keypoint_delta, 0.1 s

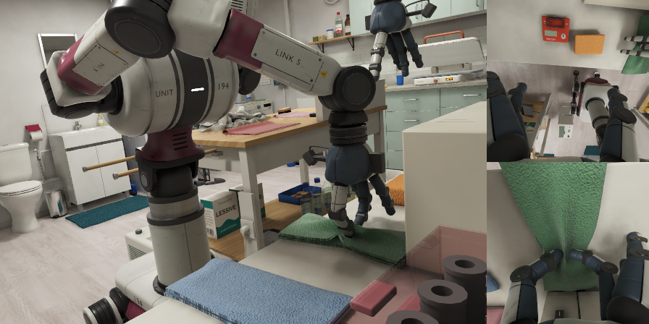R 161 260 606, 0 100 0, 71 0 71, 7, tips 0 -16 142, 23 92 138, 0 9 141, -23 92 138. L 336 12 875, 0 100 0, -73 0 -68, 126, tips 0 76 145, 23 -102 130, 0 -74 147, -23 -102 130. Camera 1103, -2 20 98, 99 12 0

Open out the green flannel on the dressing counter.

R500500500497501497504501503t500501501i500493504m500504503r500493504 L500500500t500500500i500499499r500499499
